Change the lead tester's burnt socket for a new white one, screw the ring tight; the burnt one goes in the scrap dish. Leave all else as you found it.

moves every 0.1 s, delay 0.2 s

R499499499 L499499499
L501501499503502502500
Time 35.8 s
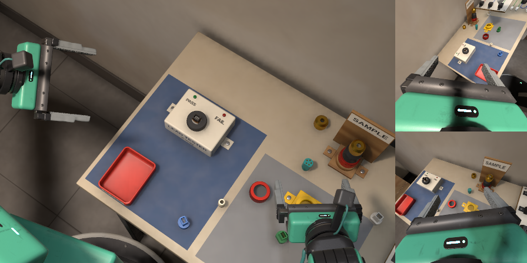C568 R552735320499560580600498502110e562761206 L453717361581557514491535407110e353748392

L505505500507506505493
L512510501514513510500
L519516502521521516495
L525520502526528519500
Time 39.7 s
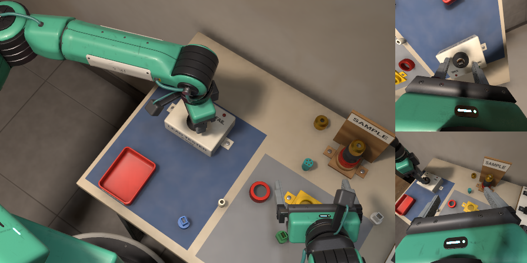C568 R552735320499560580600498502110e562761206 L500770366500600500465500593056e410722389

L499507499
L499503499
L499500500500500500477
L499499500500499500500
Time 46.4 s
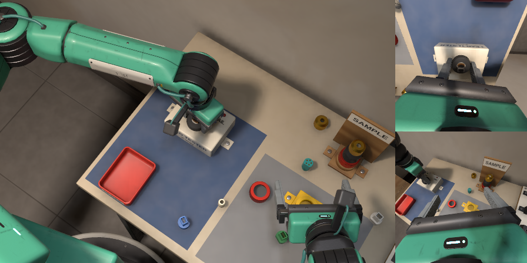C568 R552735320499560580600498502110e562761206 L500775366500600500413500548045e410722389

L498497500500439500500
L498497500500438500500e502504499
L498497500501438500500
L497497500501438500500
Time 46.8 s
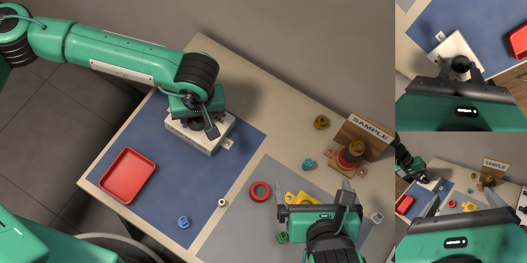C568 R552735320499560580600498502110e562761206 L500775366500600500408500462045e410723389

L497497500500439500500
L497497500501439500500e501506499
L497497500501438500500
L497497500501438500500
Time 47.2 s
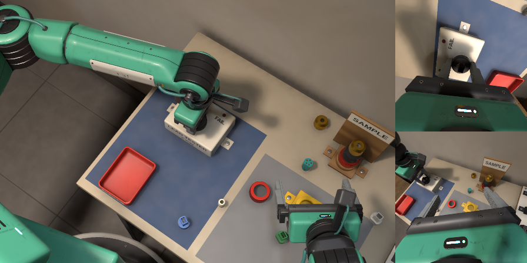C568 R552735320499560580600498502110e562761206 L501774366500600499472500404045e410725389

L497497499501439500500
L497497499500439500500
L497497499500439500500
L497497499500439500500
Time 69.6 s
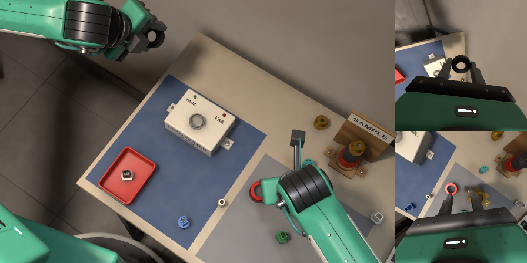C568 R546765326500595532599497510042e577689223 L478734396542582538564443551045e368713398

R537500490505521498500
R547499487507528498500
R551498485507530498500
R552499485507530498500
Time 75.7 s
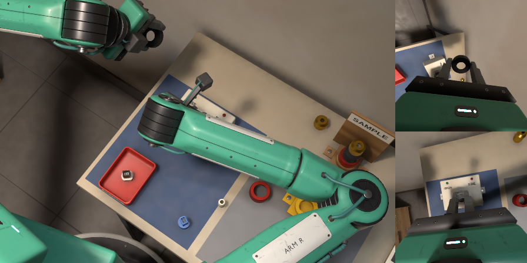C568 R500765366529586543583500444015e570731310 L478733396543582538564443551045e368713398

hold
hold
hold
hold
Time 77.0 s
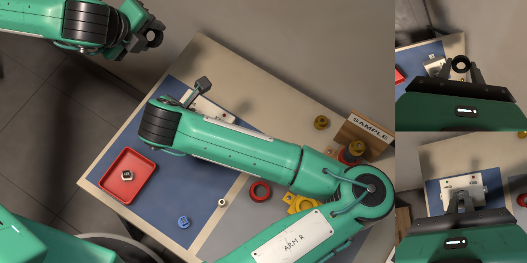C568 R500768367529585543583500444015e571726310 L478734396543582538564443551045e368713398

R499504499
R499504500
R499503500
hold
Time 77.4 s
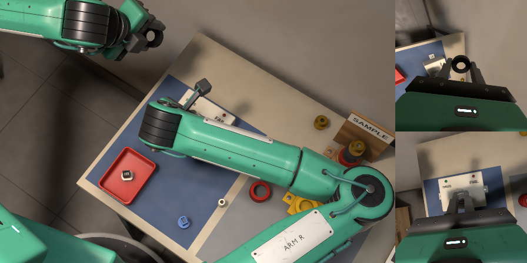C568 R500770367529586543583500444015e571728310 L478734396543582538564443551045e368713398

hold
R499499499
hold
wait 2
R499499500500500500518
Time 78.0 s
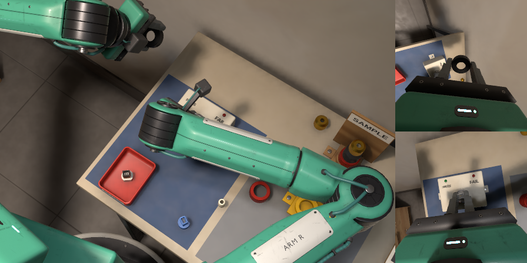C568 R500770367529585543583500444015e570728310 L478734396543582538564443551045e368713398

hold
hold
R500499499
R499497498
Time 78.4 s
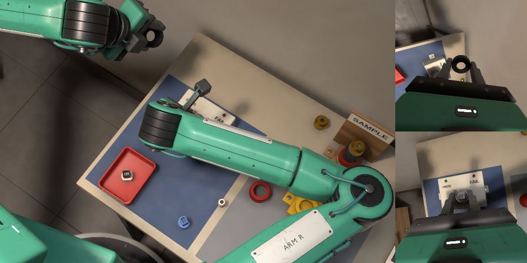C568 R500770367529586543583500444033e570728310 L478734396543582538564443551045e368713398

R498493497
R496486494
R495476491e500479503
R502470487500500500503e505468495
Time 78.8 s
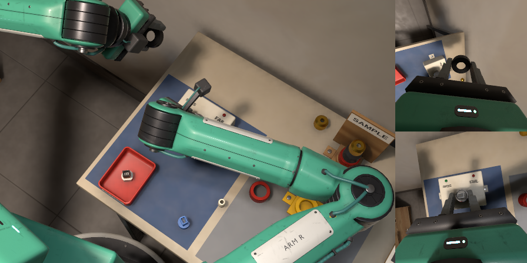C568 R499768366529585543583500444033e570727310 L478734396543582538564443551045e368713398

R519470485e515473475
R537473482500502500503e524482456 L501501497499500501500
R549475480 L505505491497501503500
R554477480500502499504 L511514483494501507500
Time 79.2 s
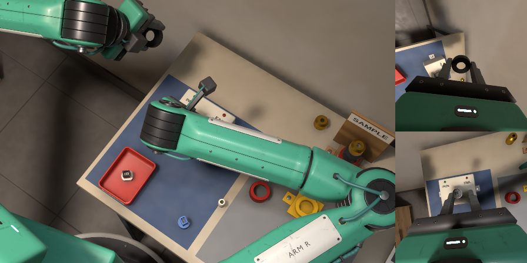C568 R507756360529585543582500443039e576716301 L478734396542582538564443551045e369713398

R555477481500502499500 L519523473490502512500
R554477481500503500503 L525530465487502516500
R554477481 L528534460486503518500
R554477481500502499503 L529535457485503519500
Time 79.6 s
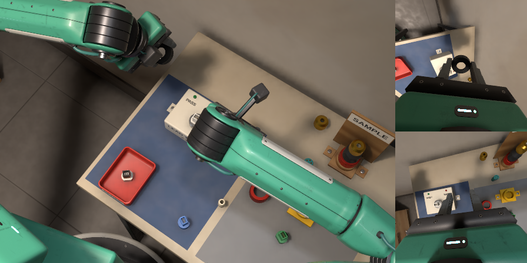C568 R530746352530585542581501441046e585714273 L486743386529592525573462556045e383714397

R550478481500502499500 L528534458485503518500
R542481484500502500500 L523531465487502515500
R530485489500502500500 L514528477491501510500
R517491494 L505523489496500504500
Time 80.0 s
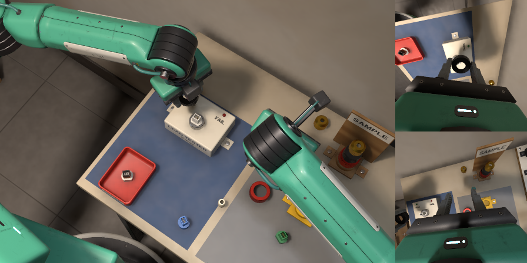C568 R551738345531585542579501439049e587714250 L498758369504600504581495558045e407719391

L500521497499500501500
R500498499 L499517499
L499512499
L499506500
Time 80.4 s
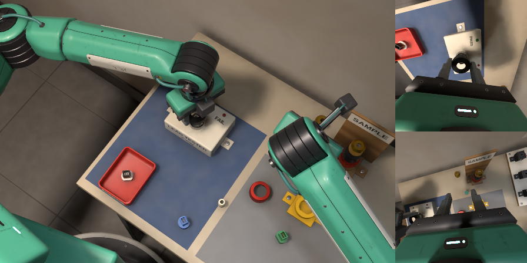C568 R556736344532585541579500438049e586714246 L500767366500600500582500558045e410724389

L499502500
hold
hold
hold
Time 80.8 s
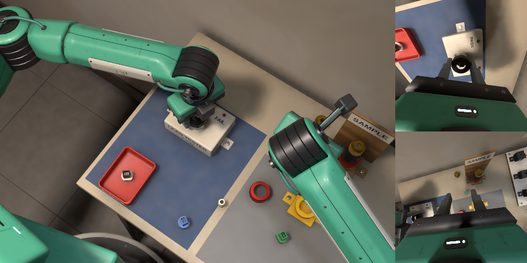C568 R556736343532585541578500438049e586714246 L500769366500600500582500558045e410725389

L499500499
L499501499
L499503500
L499503500
L499504500
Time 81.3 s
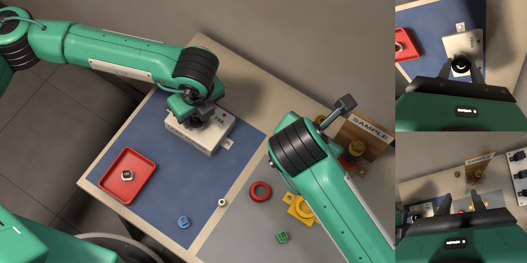C568 R556736343532585541578500438049e586714246 L500770366500600500582500558045e410725389

L499504499
L499504499
L499504499
L499504500
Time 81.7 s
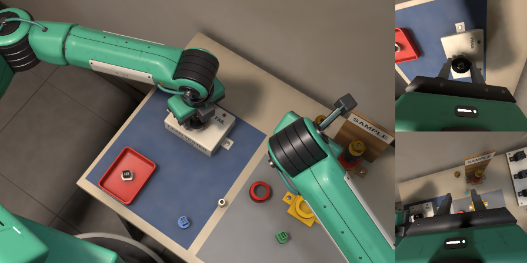C568 R556736343532585541578500438049e586714246 L500772366500600500582500558045e410726389

L498504500
L498503500
hold
hold
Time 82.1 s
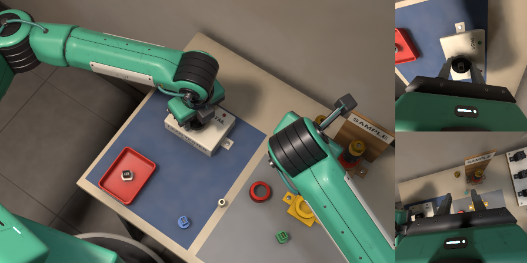C568 R556736343532585541578500438049e586714246 L500774366500600500582500558045e410727389

L498500499500525500500
L498500499500550500500
L498500499500562500500
L498500499500562501500
L498500499500562501500
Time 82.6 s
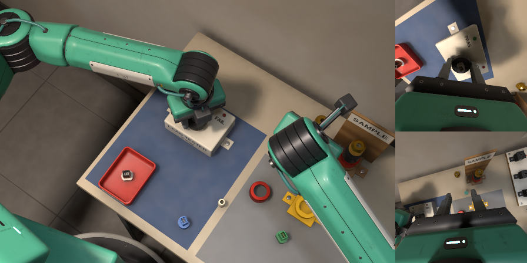C568 R556736344532585541578500438049e586714246 L500774366500600500599500516045e410726389

L498500499500562501500
L498500499500562501500
L497500500500562501500
L497500500500562501500
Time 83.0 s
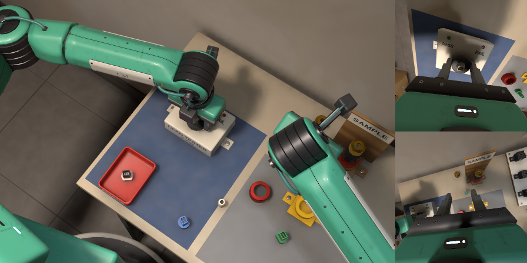C568 R556736343532585541578500438049e586714246 L500774366501600500574500432045e410724389

L497500500500562501500
L497500500500562501500
L497500500500562501500
L497500500501561501500
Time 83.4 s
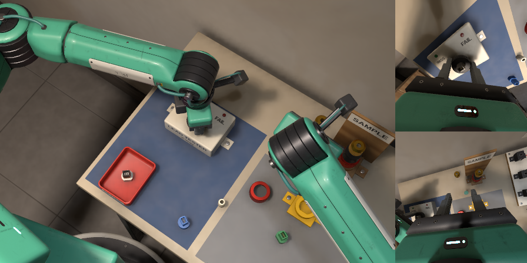C568 R556736343532585541578500438049e586714246 L500774366501600500493500400045e410722389

L497500500501562500500
L497500500500562500500
L497500501500562501500
L498500501500562501500
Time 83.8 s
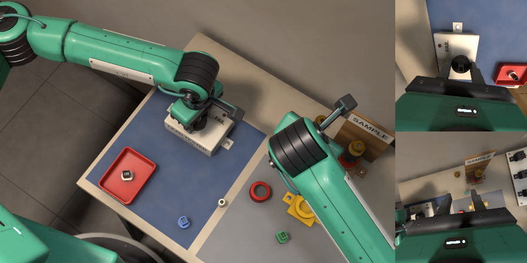C568 R556736343532585541578500438049e586714246 L500774366500600500418500443045e409721389

L498500501500561500500
L498500501501561500500
L498500501501562500500
L498500501500561500500
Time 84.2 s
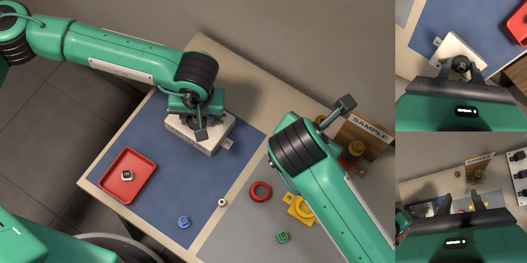C568 R556736343532585541578500438049e586714246 L500774366500600500404501529045e409720389

L498500501500558501510
L498500501501536500500
L499498500500508500500
L499497499500476500500
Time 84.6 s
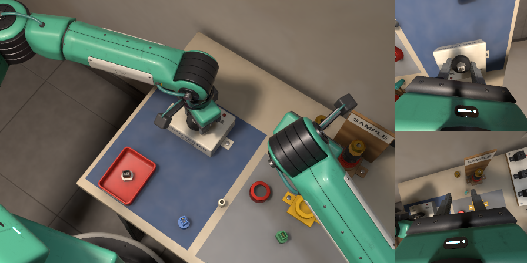C568 R556736343532585541578500438049e586714246 L500774366500600500458500591055e409719390

L499498499500452500500
L499499499500442500500e502506499
L499499499500439500500
L499500499500439500500
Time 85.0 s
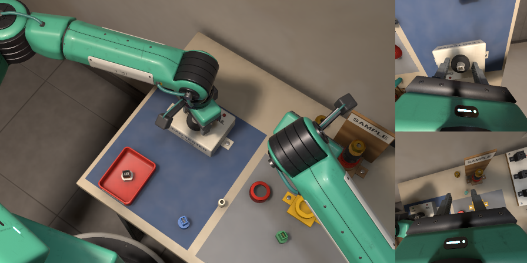C568 R556736343532585541578500438049e586714246 L500774366500600500424500565055e410720390

L499499499501439499500
L499499499501440499500
L498499500500439500500
L498499500500439500500
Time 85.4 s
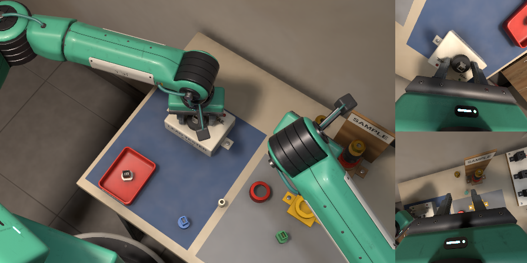C568 R556736343532585541578500438049e586714246 L500774366500600500402500482055e410721389

L499499500500439500500
L499499499500440499500
L499499499501440499500
L499499499501439500500
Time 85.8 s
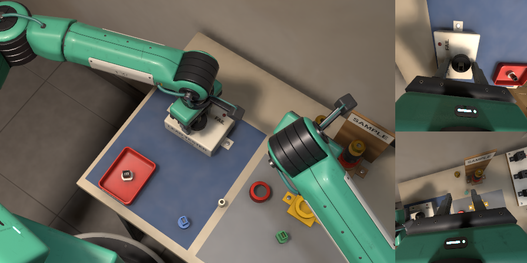C568 R556736343532585541578500438049e586714246 L500774366500600500452499412055e409722389

L499499500500440500500e501508499
L499499500500440500500
L498499499500439500500
L499499499500438499500
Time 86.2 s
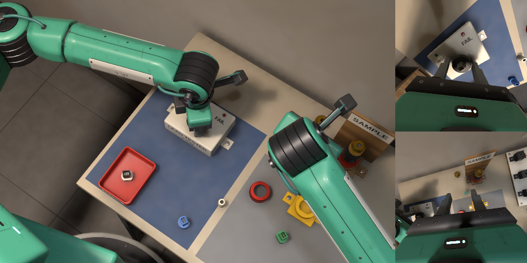C568 R556736343532585541578500438049e586714246 L500774366500600500537500407055e410724389

L499499499501439499500
L499499500500440500500
L499499499500439500500
L499499500500439500500
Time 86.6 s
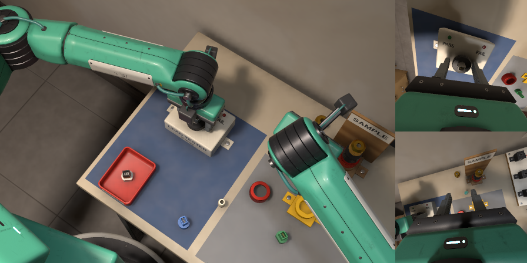C568 R556736343532585541578500438049e586714246 L500774366500600500596500471055e410725389

L499499499500444500500
L499499499500464500500
hold
L499499500500498500500
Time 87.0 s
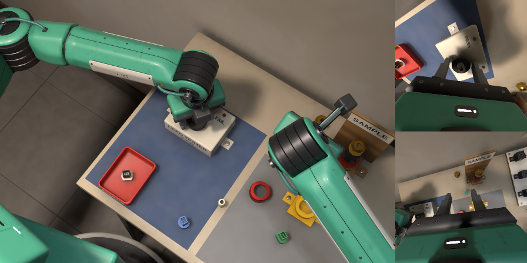C568 R556736343532585541578500438049e586714246 L500774366500600500586500551055e410726389

hold
L498499499500500500478
L499499499500501500500
L499499499500506500500
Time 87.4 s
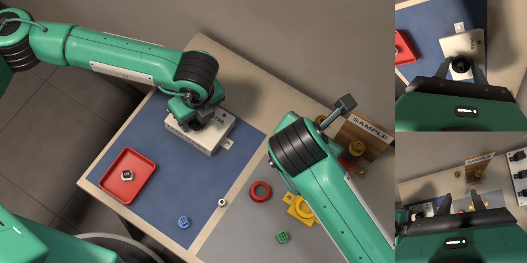C568 R556736343532585541578500438049e586714246 L500774366500600500583500556055e410726389

L499499499500527500500
L499499499500549500500
L499499499500559500500
L499499499500561500500
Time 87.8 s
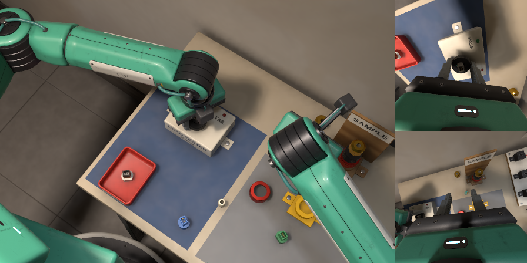C568 R556736344532585541578500438049e586714246 L500774366500600500595500532045e410725389

L498499499500561500500
L498499499500562500500
L498499499500562500500
L498499499500561500500
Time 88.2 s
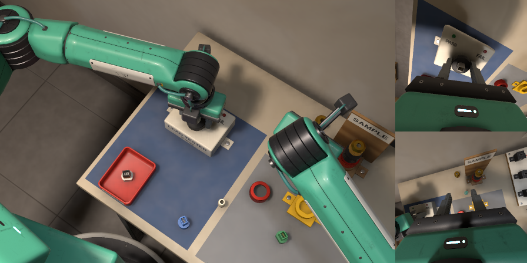C568 R556736343532585541578500438049e586714246 L500774366500600500585500447045e410723389

L498499499500561501500
L497499499500561501500
L497499500500562500500
L497499500500562500500
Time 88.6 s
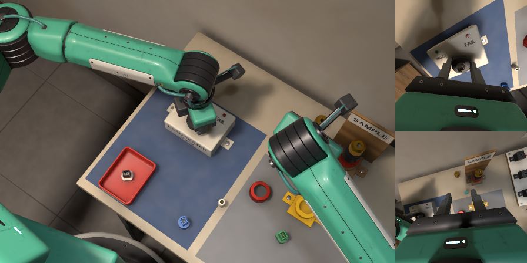C568 R556736343532585541578500438049e586714246 L501774366500600500511500401045e410722389

L497499500500561501500
L497499500500561501500
L498499500500560500500
L498499501500561500500
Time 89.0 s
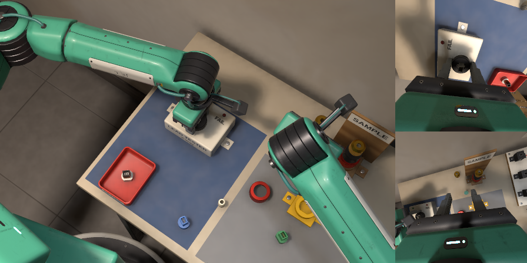C568 R556736343532585541578500438049e586714246 L501774366500600500428500430045e410721389

L498499501500562501500
L498499501501561501500
L498499501500561500500
L498499501500562500500
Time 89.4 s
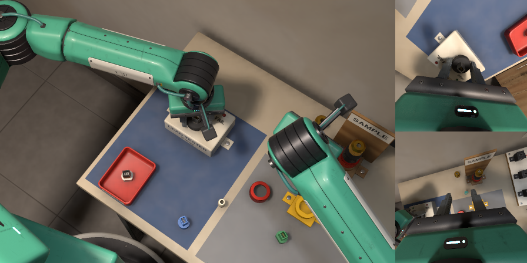C568 R556736343532585541578500438049e586714246 L500774366500600500401500512045e410720389

L499499501501561500500
L499499501501557500510
L499499501500536500500
L499499500500507500500
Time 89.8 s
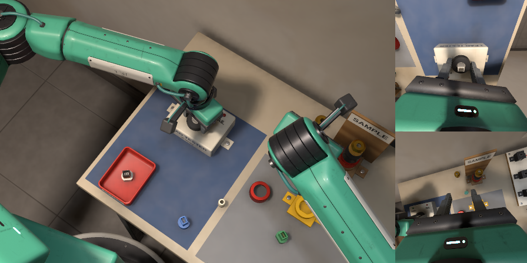C568 R556736343532585541578500438049e586714246 L500774366500600500447500585045e409719390

L499499499501476500500
L499499499501452500500
L499499499500441500500e502506499
L499499499500439500500
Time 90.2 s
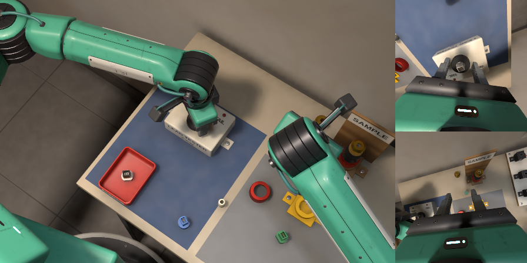C568 R556736344532585541578500438049e586714246 L500774366500600500444500583055e410719389

L499500499500439500500
L499499500500439499500
L498499500500439499500
L498499499500439500500
